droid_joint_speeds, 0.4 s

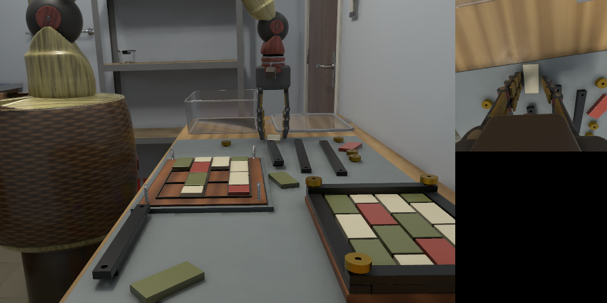R joints 7 22 33 93 0 31 -74, 575 -69 40, 0 0 -100, 91 -41 0, 48. Torso joints 255. Camera 140 -1132 268, 26 93 -24, 96 -28 -3

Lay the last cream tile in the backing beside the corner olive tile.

[0.00, 0.00, 0.00, 0.00, 0.00, 0.00, 0.00, 0.83, 0.000]
